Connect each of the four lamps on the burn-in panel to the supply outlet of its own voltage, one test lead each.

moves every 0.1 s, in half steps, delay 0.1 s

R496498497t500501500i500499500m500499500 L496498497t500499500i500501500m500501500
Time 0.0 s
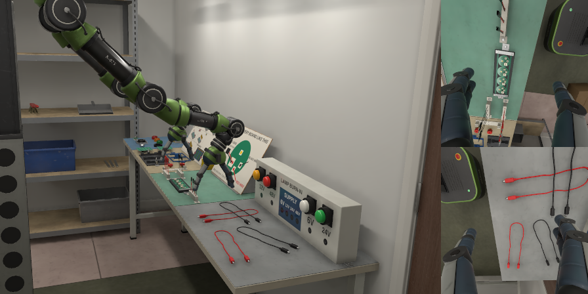C513 R501632661500600500591500541126t500425646i512573647m488573647e442546635 L455632762500600500409500459126t500575645i512426647m488426647e397546735

R502496495501502497500t500509500i500491500m500491500 L496498497499498498500t500491500i500509500m500509500
R508494489500506496500t500512500i500488500m500488500 L496500497499494494500t500488500i500512500m500512500
R520492474498516488500t500511500i500489500m500489500 L496502497497488486500t500489500i500511500m500511500
R531486459499526480500t500510499i500490499m500490499 L495504494495482478500t500489500i500511500m500511500
R530486453498528479500t500511500i500489500m500489500 L494502492495482478500t500489500i500511500m500511500
R520488465499520485500t500511500i500489500m500489500 L492500493498488483500t500489500i500511500m500511500
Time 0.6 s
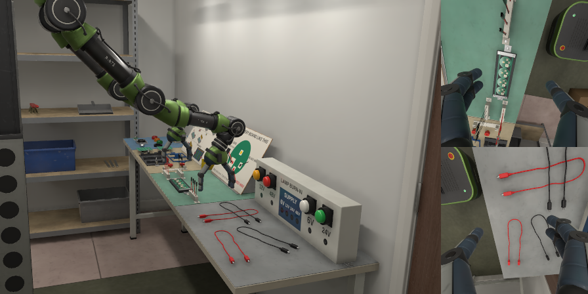C513 R505631657507600499594494532100t500441646i512558647m488558647e439549630 L455633761508600498412506452101t500560646i512442647m488442647e389552734

Rt500512500i500488500m500488500 L495498496t500489500i500511500m500511500
Rt500511500i500489500m500489500 Lt500489500i500511500m500511500
Rt500511500i500489500m500489500 Lt500489500i500511500m500511500
Rt500511500i500488500m500488500 Lt500489500i500511500m500511500
Rt500512500i500488500m500488500 Lt500489500i500512500m500512500
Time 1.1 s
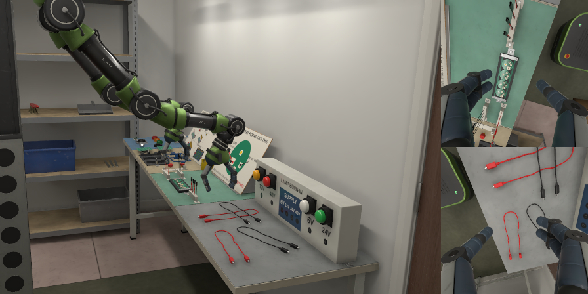C513 R507630654512599498596489526067t500458646i512541647m488541647e439550629 L454633760513599498414510449068t500543646i512458647m488458647e387554733

Rt500512500i500488500m500488500 Lt500488500i500512500m500512500
Rt500502500i500499500m500499500 Lt500495500i500503500m500503500
Rt500510497i500492498m500492498 Lt500490498i500507499m500507499
Rt500505500i500495500m500495500 L497498499t500495500i500505500m500505500
Rt500511498i500492499m500492499 Lt500490497i500508498m500508498
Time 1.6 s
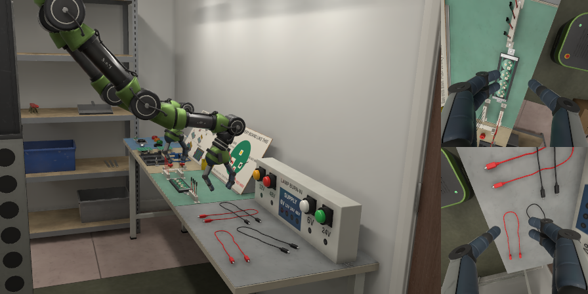C513 R507630654512599498596489526041t500471645i512529646m488529646e438551629 L454633760513599498414510449042t500529645i512470647m488470647e387554733

Rt500519494i500485496m500485496 Lt500481494i500515496m500515496
R500496496499502498500t500504499i500496499m500496499 L497498499499498498500t500496499i500503499m500503499
R504494494497506495500t500493502i500503501m500503501 L495498498499494494500t500506502i500497501m500497501
R509492486494512488500t500488504 L493500495499488485500
R516490483491522478500 L488500490498482474500
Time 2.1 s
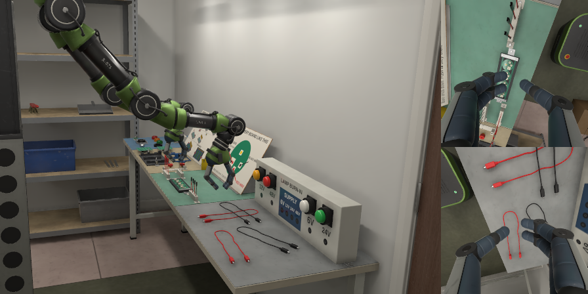C513 R508629653514599496596487524031t500476645i512523646m488523646e438551629 L454633760516599498416513447031t500524645i512476646m488476646e384556732

R523484475487532466500 L482488482497474459500t500503501
R524476468487544457500 L467466472496468448500
R519464459486554451500 L449434459489464443500
R514450452487562448500 L429398444481464447500
R504434446487566448500 L418374437476464449500
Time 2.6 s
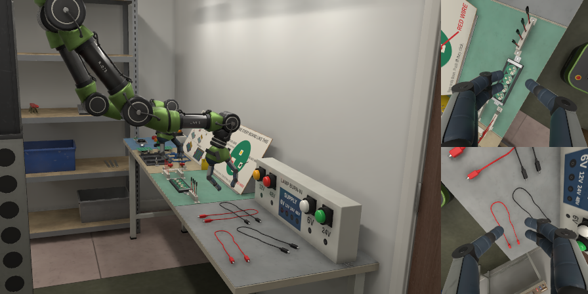C513 R513625647535592481594465501035t500473645i512525646m488525646e428559625 L450627756544590500434532432036t500527646i512474646m488474646e359569722

R497422441487570453500 L414362434474466453500
R489412440487572453500 L418364437474468455500
R486408438486572455500 L425374442477472460500
R481408440487572453500 L436392450481478467500
R479410441490570451500 L449412459484486477500
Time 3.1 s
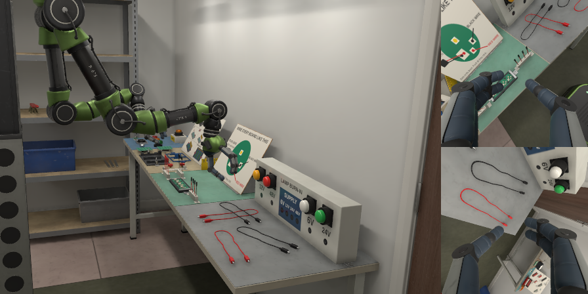C513 R512608634546575452568435465035t500473645i512525646m488525646e417564622 L434600743569572500463535414036t500527646i512474646m488474646e333573706

R477410442492568450500 L461434468487492484500
R475412443494566449500 L473454478492496488500
R474416446493564452500 L483472484
R473424451495558455500
R474434459497550463500 L495494496
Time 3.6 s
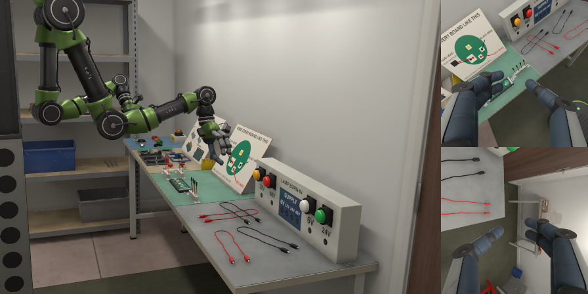C513 R507590622540556428520418447035t500473645i512525646m488525646e411567620 L428589738576565499471532410036t500527646i512474646m488474646e327572700

R474448466498542470500
R476460476500532478500
R480474483501522484500
R486484491502514490500
hold
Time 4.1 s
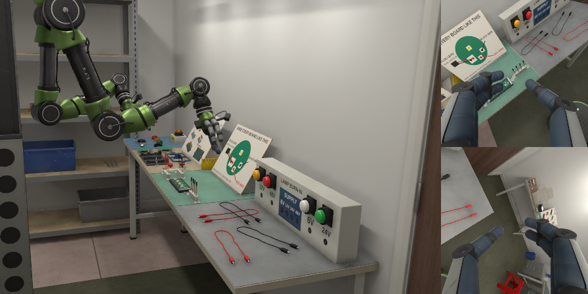C513 R503581616530549418491416446035t500473645i512525646m488525646e409568619 L427588738576565499471532410036t500527646i512474646m488474646e327572700

hold
R497498499
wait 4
R496498497 L496498497
hold
hold
L497498499
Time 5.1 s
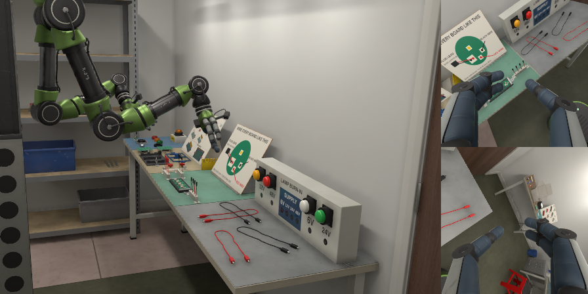C513 R502580616529549418488417446035t500473645i512525646m488525646e409568619 L427588738576565499471532410036t500527646i512474646m488474646e327572700

R497498499
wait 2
B503499503
B512498512
B525496526
B537494538
B545493546
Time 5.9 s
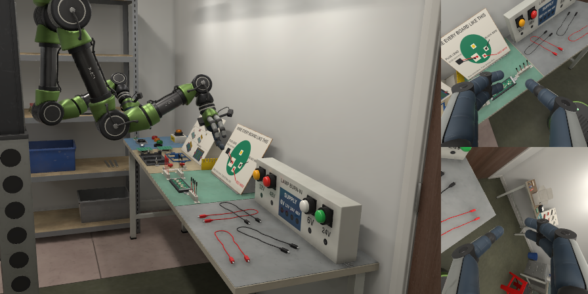C513 R511579628535549420492417445035t500473645i512525646m488525646e420568626 L428587745577564504478533408036t500527646i512474646m488474646e333572702

B550493551
B550493552
B546493548
B537494539
B526496528
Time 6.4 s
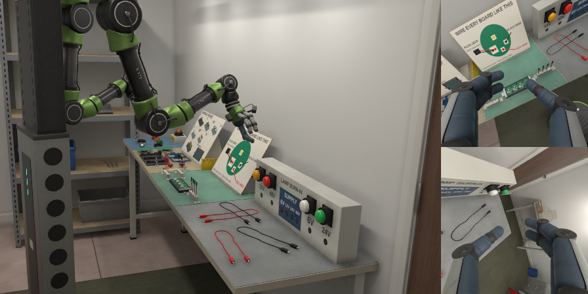C513 R538581667547549427502417445035t500473645i512525646m488525646e446568648 L436589768574565517493532406036t500527646i512474646m488474646e347572707

B513498514
hold
hold
hold
hold
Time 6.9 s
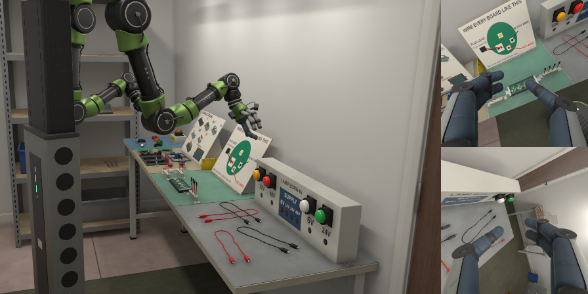C513 R538580672550549428503417445035t500473645i512525646m488525646e449568651 L435588770574564519496533406036t500527646i512474646m488474646e349572707

hold
hold
hold
hold
hold
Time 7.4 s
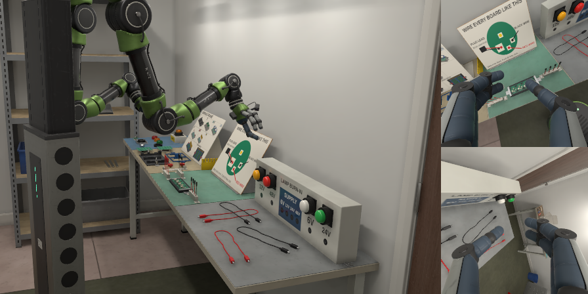C513 R540580672549549428503417445035t500473645i512525646m488525646e449568651 L436588770574565519496532405036t500527646i512474646m488474646e349572708

hold
hold
hold
hold
R499502498 L499502498
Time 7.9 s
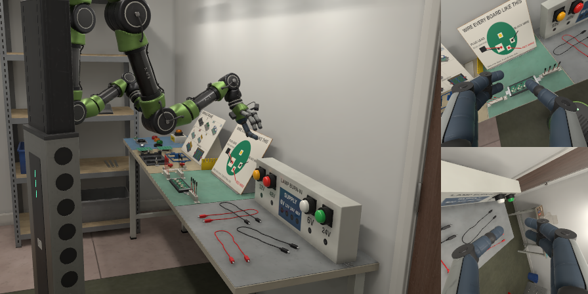C513 R540580672549549428503417445035t500473645i512525646m488525646e449568651 L436588770574565519496532405036t500527646i512474646m488474646e349572708

R496510497e500512500 L496510497e500512500
R496522497e500524500 L496522497e500524500
R496536497e501540502 L496536497e501540502
R499548498e501548502 L499548498e501550502
R500560500e500554500 L500562500e500554500
